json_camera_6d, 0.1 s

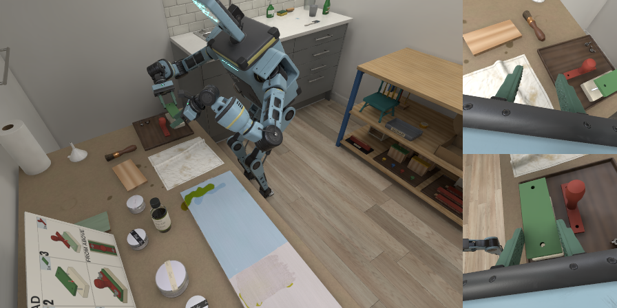R -330 -265 1423, 39 92 -6, -88 35 -33, 51. L -246 -144 1158, -76 44 48, 8 -67 74, 52. Base. Camera 845, -4 -73 -68
{"right": {"position": [-0.330, -0.265, 1.423], "rotation": [0.278, -0.183, -0.943, -0.878, 0.350, -0.326], "gripper": 0.051}, "left": {"position": [-0.246, -0.144, 1.158], "rotation": [-0.642, -0.599, -0.478, 0.076, -0.670, 0.739], "gripper": 0.052}, "base": [0.000, 0.000, 0.000]}

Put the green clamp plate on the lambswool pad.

{"right": {"position": [-0.330, -0.261, 1.427], "rotation": [0.278, -0.184, -0.943, -0.878, 0.351, -0.327], "gripper": 0.041}, "left": {"position": [-0.246, -0.144, 1.158], "rotation": [-0.642, -0.599, -0.478, 0.075, -0.670, 0.739], "gripper": 0.052}, "base": [0.000, 0.000, 0.000]}
